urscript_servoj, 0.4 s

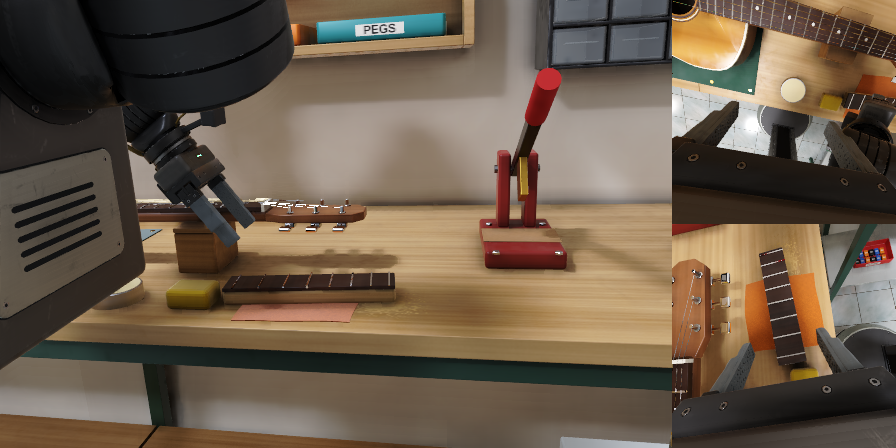R joints 117 -18 -133 95 -76 27 91, 480 -108 109, 6 -58 -81, -99 -11 0, 80. L joints 147 4 -145 106 -29 44 -173, 496 126 273, 0 0 -100, 0 -100 0, 110. Torso joints 729. Camera -232 -399 310, 94 20 -26, 19 -98 -6
servoj([2.0433, -0.3196, -2.3151, 1.6560, -1.3192, 0.4794, 1.5892]) # right
rq_move(70) # right
servoj([2.5725, 0.0628, -2.5356, 1.8435, -0.5122, 0.7736, -3.0116]) # left
rq_move(0) # left
set_torso([0.729])

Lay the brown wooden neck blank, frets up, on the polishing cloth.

servoj([2.0538, -0.3196, -2.3093, 1.6547, -1.3258, 0.4908, 1.5822]) # right
